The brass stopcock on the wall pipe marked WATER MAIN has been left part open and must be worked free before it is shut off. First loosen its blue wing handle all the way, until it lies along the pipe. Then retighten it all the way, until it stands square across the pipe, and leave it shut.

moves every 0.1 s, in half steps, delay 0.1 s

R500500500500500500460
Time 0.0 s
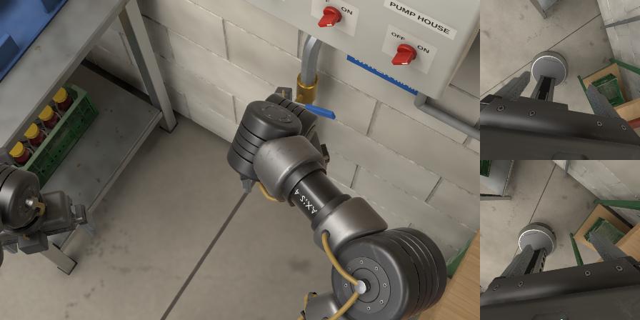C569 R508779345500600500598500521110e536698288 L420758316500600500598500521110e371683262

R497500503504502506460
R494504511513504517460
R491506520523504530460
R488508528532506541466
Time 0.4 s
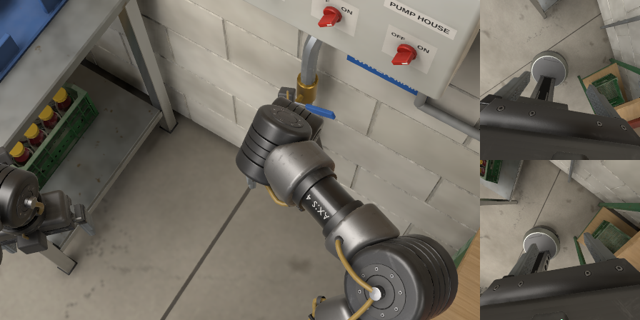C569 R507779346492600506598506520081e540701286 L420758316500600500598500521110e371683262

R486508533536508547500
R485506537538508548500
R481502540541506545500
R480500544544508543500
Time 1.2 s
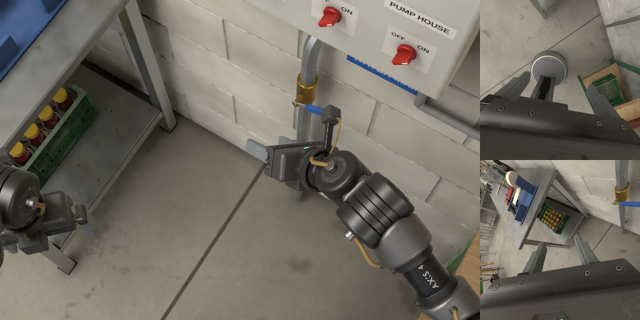C569 R500779363444559558582551528055e573754275 L420758316500600500598500521110e371683262

R464484576547518534500
R461482586544524531500
R460480594537528528500
R458484600531532526500
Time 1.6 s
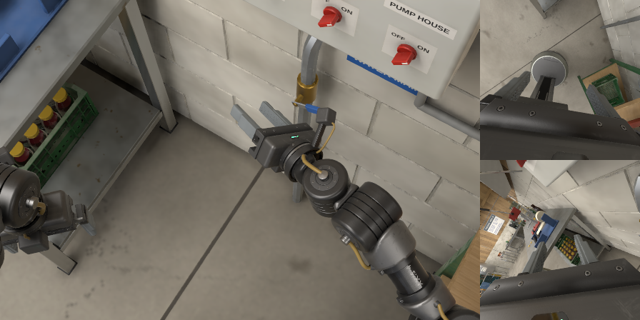C569 R493776380444523580573558535055e570785282 L420758316500600500598500521110e371683262

R462498605523536525500
R470518608514542526500
R489542590506542525500
R507566562502538524500
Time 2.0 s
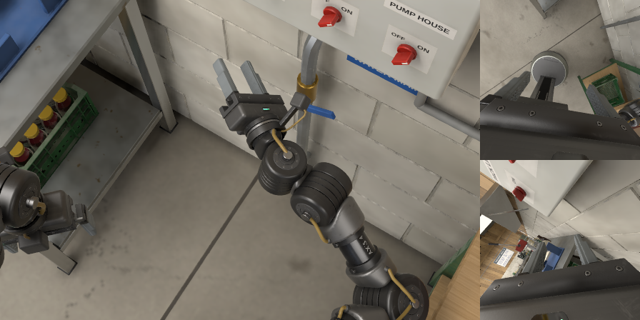C569 R486777401465502594570567525055e553808299 L420758316500600500598500521110e371683262

R530586536500534523500
R545596516499532521500
R555604501498532518500e449584446
R557604489498532516500e453574441
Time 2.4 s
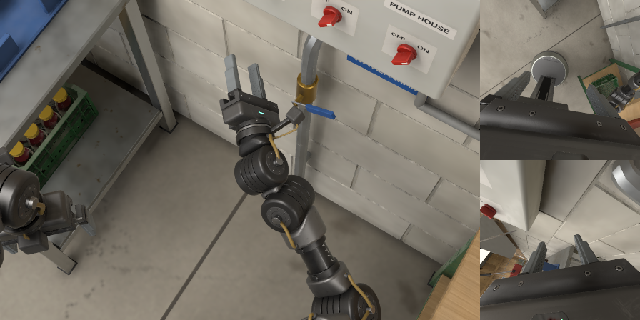C569 R490791408484499599563577511055e536830297 L420758316500600500598500521110e371683262

R560608481496532516500
R561606477496530516500
R563606474495530515500
R561604471495530513500
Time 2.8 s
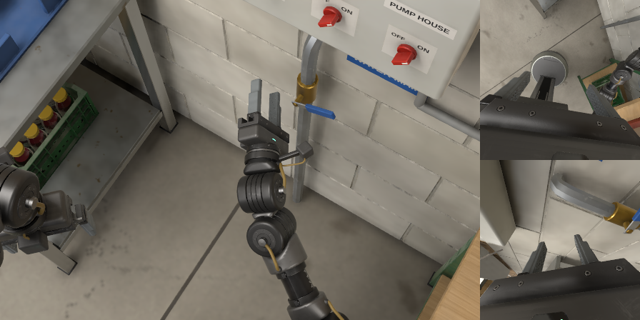C569 R503815404508501600552585495055e527844285 L420758316500600500598500521110e371683262

R560604469495530513500
R558602468493528514500e465530456
R551590470493524514500e472522465
R540568476494520511500e479516475
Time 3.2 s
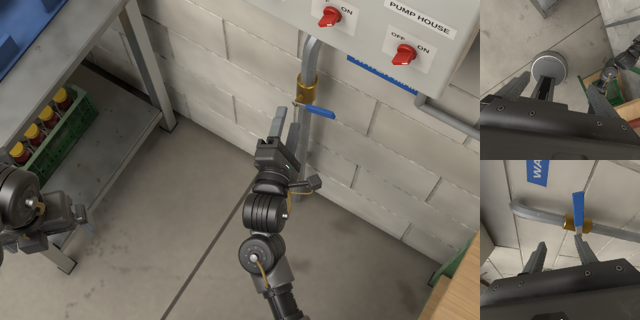C569 R515836398526508596541589481055e518852275 L420758316500600500598500521110e371683262

R526544486497514508500
R511516493
hold
R500498500
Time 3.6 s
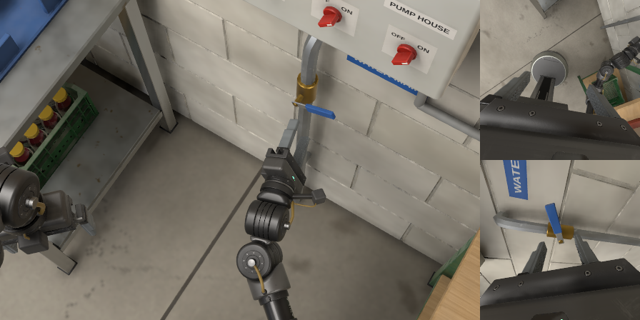C569 R519844395533511594535591477055e515854272 L420758316500600500598500521110e371683262

hold
R506498502501502498489
R522492510503512497500
R541484517508522495500
R553480525511528493500
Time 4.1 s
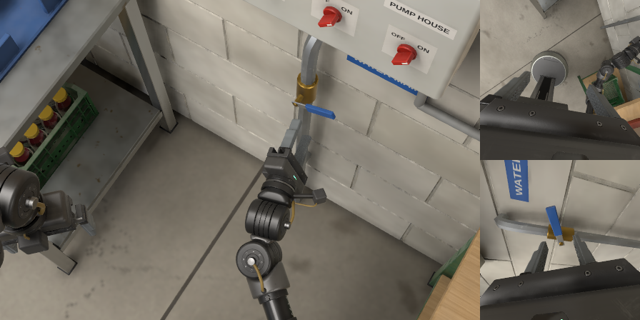C569 R521843396536509593535591477043e514854273 L420758316500600500598500521110e371683262

R555482530509528493500
R549486535506522494500
R539492533506514496500
R525496526
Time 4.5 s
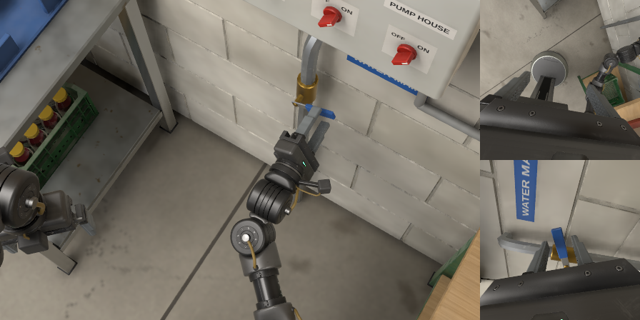C569 R532840402553502585535591476044e507853283 L420758316500600500598500521110e371683262

R515496516
R505498508
hold
R498500499
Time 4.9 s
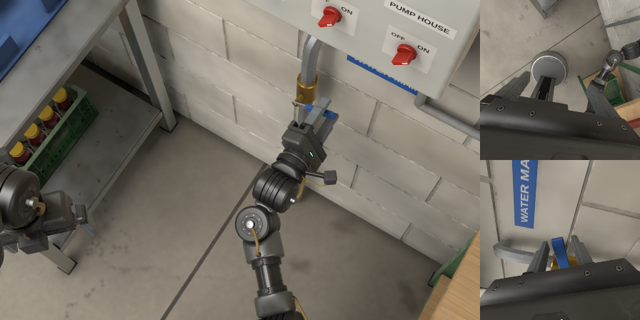C569 R536839406555500584536591477044e507851287 L420758316500600500598500521110e371683262

R498500499500500500460
R500500500500500500460
R502500501500500500460
R502498501500500500473
